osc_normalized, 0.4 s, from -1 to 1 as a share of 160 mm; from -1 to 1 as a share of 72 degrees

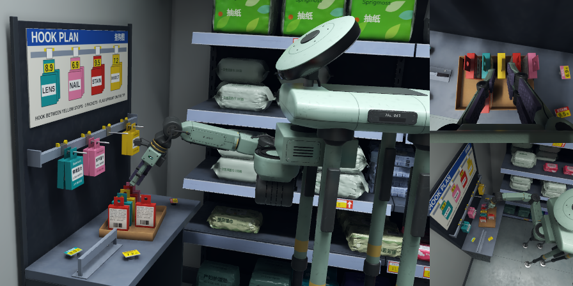R 699 -340 167, 53 -3 -84, -6 -100 0, 22. Base. Camera 394 1345 720, 1 -97 -23, -100 -2 5

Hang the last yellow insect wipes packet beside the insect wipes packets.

[0.086, -0.007, -0.129, 0.000, -0.001, 0.008, 0.63, 0.000, 0.000, 0.000]
